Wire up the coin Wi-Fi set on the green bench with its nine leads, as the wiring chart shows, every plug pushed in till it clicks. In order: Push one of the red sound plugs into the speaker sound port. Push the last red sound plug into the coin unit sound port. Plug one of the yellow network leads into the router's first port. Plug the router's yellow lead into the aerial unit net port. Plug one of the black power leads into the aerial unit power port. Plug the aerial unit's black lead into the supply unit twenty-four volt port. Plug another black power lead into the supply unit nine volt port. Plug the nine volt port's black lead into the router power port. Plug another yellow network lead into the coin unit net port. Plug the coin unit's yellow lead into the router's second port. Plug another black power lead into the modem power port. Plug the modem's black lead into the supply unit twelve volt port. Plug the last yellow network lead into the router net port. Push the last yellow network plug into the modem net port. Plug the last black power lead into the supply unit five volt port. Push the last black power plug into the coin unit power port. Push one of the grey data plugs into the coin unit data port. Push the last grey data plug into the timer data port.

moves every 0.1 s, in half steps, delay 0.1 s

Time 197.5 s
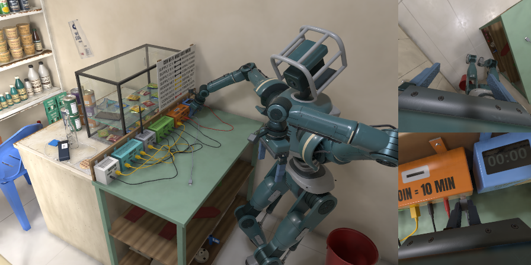C532 R490746693462590522550501587016e574660664 L560661447500600500474500596110e627615415

R483496510
R481496510503500506500
R479494512
hold
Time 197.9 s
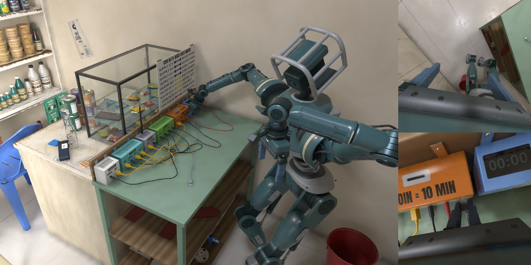C532 R489746694461590522550500587016e572660664 L560661447500600500474500596110e627615415

hold
hold
R492498503502500504500
R500500500500498500513
hold
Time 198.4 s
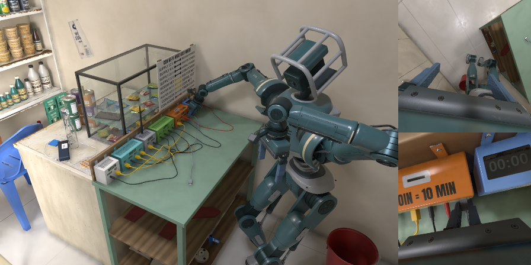C532 R488746694462590522550500586016e572660664 L560661447500600500474500596110e627615415

hold
hold
R504498496
R509478485
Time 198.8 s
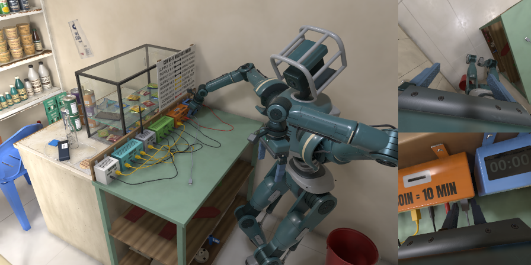C532 R488746694462590521549500587029e572660664 L559661447500600500474500596110e627615415

R515458469
R517452436500490500500
R516460406500480500500
R512472387500468500500e534496503
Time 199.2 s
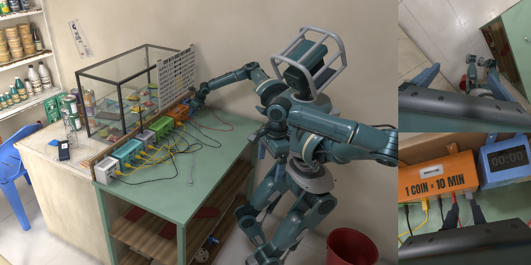C532 R491739686461590520547501588029e580658665 L559661447500600500474500596110e627615415

R509482375500458500500e528500502
R505490369500448498500e512502501
R504496365498442498500
R504500363498438498500
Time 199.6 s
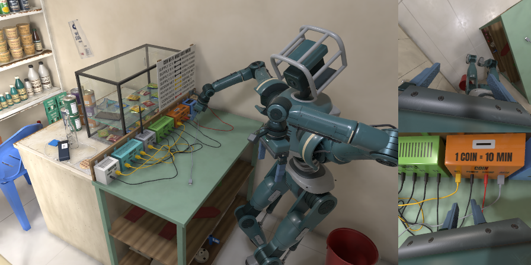C532 R493735660457590509519500598029e586657666 L559661447500600500474500596110e627614415

R505502367498436500500
R504500365498432500500
R504500365500430498500
R504500363500430498500
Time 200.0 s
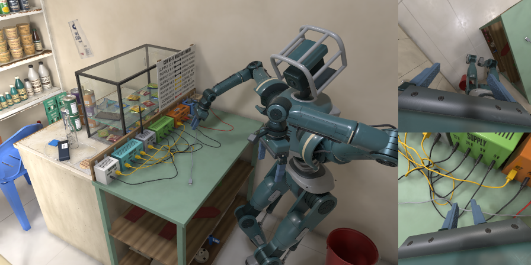C532 R494734627459590485466500594029e578658665 L559661447500600500474500596110e627614415

R503502367500432498500
R503500367500430500500
R503500371498432500500
R503500371498436500500
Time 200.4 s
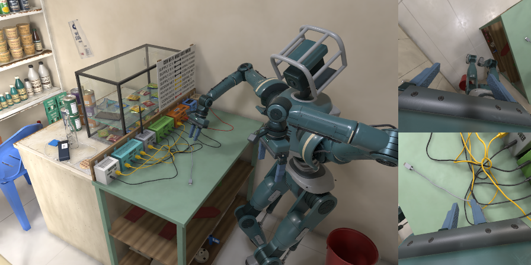C532 R494734602470590469428500569029e566660663 L559661447500600500474500596110e627614415

R501500371500440500500e400516454
R499502372500444500500
R497504374500448500500
R500512380500456500500
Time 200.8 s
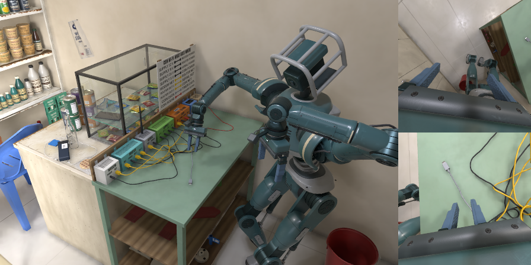C532 R494735571489590459403500525029e540665649 L559661447500600500474500596110e627614415

R499514392500464500500
R498516412500478500500
R499518436500490500500
R499514466
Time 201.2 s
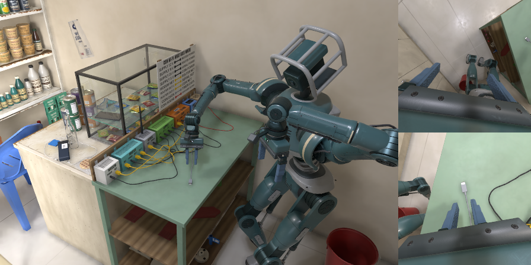C532 R494738551499591458400500503029e529668638 L559661447500600500474500596110e627614415

R499506486
R500500496498500500500
hold
R498500500
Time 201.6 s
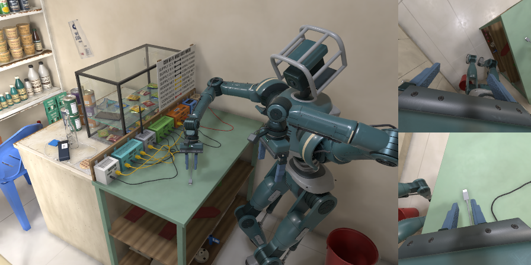C532 R494739546499590457400500502029e526670634 L559661447500600500474500596110e627614415

hold
R500504498
R499516488e491498489
R498532478500502502500
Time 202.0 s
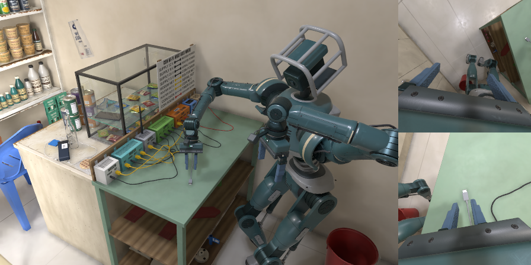C532 R493740546499590457400500502029e526670634 L559661447500600500474500596110e627614415

R496542476
R496548480
R497544486502502500500
R499536492
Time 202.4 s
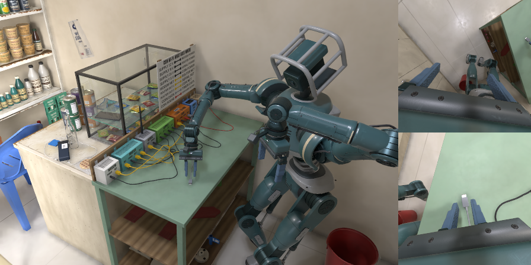C532 R492749541498590457400500503029e522674628 L559661447500600500474500596110e627614415

R502528496
R500520500498500500471
R500510500
R500504500500500500500
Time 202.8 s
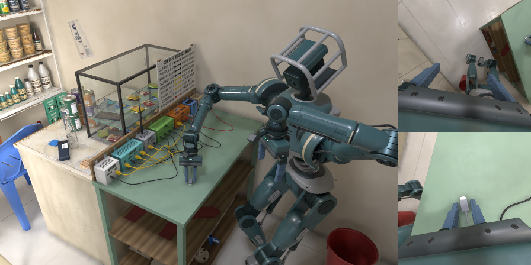C532 R492754540498590457400500504019e522676627 L559661447500600500474500596110e627614415

hold
hold
hold
R501478506
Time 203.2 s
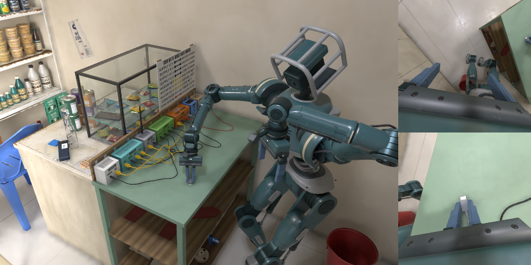C532 R492754540498590457400500504016e522676627 L560661447500600500474500596110e627614415

R501450516500502500500
R503432540500510500500
R506432568500518500500
R508444596500528500500
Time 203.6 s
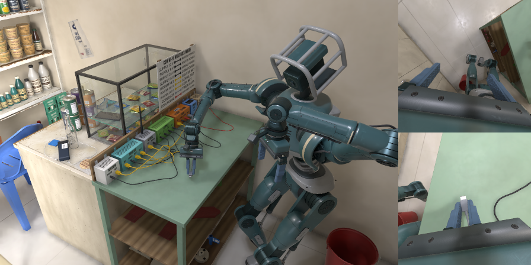C532 R493744546496591458400499509016e525672632 L559661447500600500474500596110e627614415

R510460612500534500500e580466587
R510474620500538500500e589472581
R510484622500542500500e597476572
R511494624500546498500
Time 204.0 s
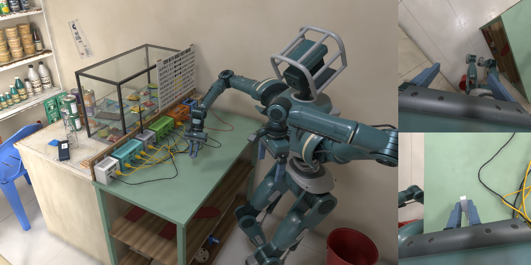C532 R496735574483590461408499538016e547664654 L559661447500600500474500596110e627614415

R511498628500548498500
R511500626500550500500
R511500628500554500500
R513500625500554500500e594482524
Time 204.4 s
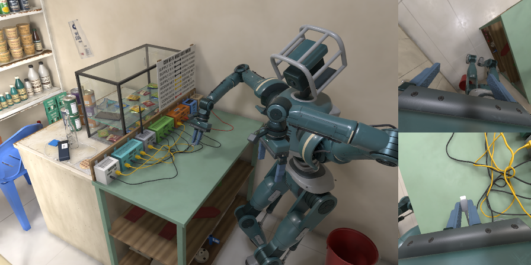C532 R498735601470590469429500570016e569659663 L559661447500600500474500596110e627614415

R513502625502554500500e588488517
R515500625502556500500
R517500629500556500500
R519500629500556500500
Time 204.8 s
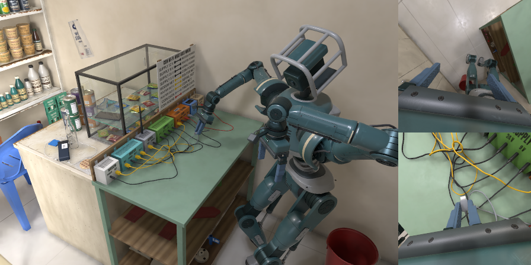C532 R501735625461590482458500591016e583657665 L559661447500600500474500596110e627614415

R519500627500554500500e558492497
R519500629502554500500e550498496
R521500627502550500500e540496495
R523500628500548500500e532496495
